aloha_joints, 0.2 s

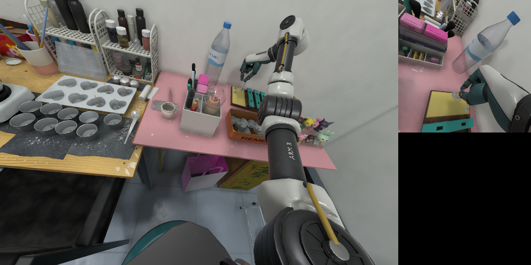R joints 94 55 45 52 -104 -52, 548 -649 127, 0 0 -100, 93 37 0, 0, tips 15 39 124, 16 53 126, 7 44 71, -10 41 63, -21 39 57. Torso joints 91. Base. Head -38 36. Camera 230 -59 429, 39 -49 -78, -57 -79 21
[1.632, 0.966, 0.789, 0.899, -1.814, -0.906, 0.00, 0.015, 0.039, 0.124, 0.016, 0.053, 0.126, 0.007, 0.044, 0.071, -0.010, 0.041, 0.063, -0.021, 0.039, 0.057, 0.091, 0.000, 0.000, 0.000, -0.661, 0.628]

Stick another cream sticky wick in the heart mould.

[1.815, 0.899, 0.759, 0.745, -1.882, -0.881, 0.01, 0.015, 0.041, 0.123, 0.017, 0.051, 0.126, 0.007, 0.044, 0.071, -0.010, 0.041, 0.064, -0.021, 0.039, 0.057, 0.091, 0.000, 0.000, 0.000, -0.660, 0.628]
